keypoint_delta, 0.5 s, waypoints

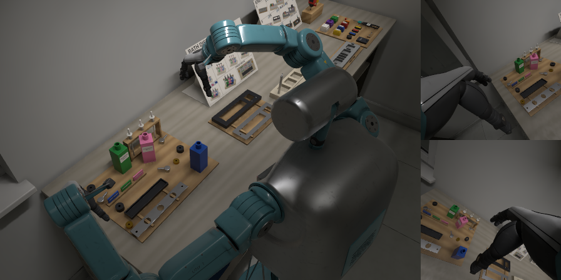R -40 651 874, 0 100 0, -66 0 75, 96, tips 15 -12 123, 24 105 124, 6 106 125. L -305 777 521, 23 95 23, 75 -2 -66, 96, tips 15 12 123, 24 -105 124, 6 -106 125. Base. Camera 1139, 0 72 70, 100 -1 0

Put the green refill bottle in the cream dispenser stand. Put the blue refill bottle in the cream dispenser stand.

R500500500t500500500i500500500m500500500 L457582648519487494542493516i500500500m500500500
